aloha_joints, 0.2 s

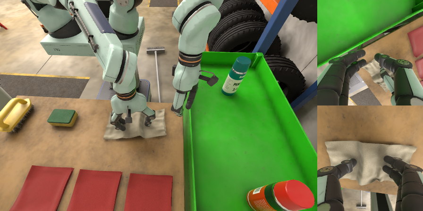R joints -56 90 -38 38 2 85 94, 575 305 823, 0 0 -100, 14 -99 0, 74, tips 0 -49 177, 15 47 178, -15 48 178. L joints 75 48 77 104 132 -83 23, 550 484 913, 14 0 -99, 91 -41 13, 23, tips 0 23 177, 15 -22 178, -15 -22 178. Torso joints 492. Camera 872 433 1345, -60 -6 -80, -8 100 -2
[1.308, 0.832, 1.341, 1.811, 2.300, -1.457, 0.401, 0.15, 0.000, 0.023, 0.177, 0.015, -0.022, 0.178, -0.015, -0.022, 0.178, -0.969, 1.574, -0.671, 0.666, 0.034, 1.489, 1.648, 0.48, 0.000, -0.049, 0.177, 0.015, 0.047, 0.178, -0.015, 0.048, 0.178, 0.492]

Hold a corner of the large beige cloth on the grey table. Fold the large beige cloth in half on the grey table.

[1.308, 0.832, 1.341, 1.810, 2.300, -1.457, 0.401, 0.15, 0.000, 0.023, 0.177, 0.015, -0.021, 0.178, -0.015, -0.021, 0.178, -0.965, 1.583, -0.670, 0.646, 0.033, 1.498, 1.652, 0.42, 0.000, -0.044, 0.177, 0.015, 0.042, 0.178, -0.015, 0.043, 0.178, 0.492]
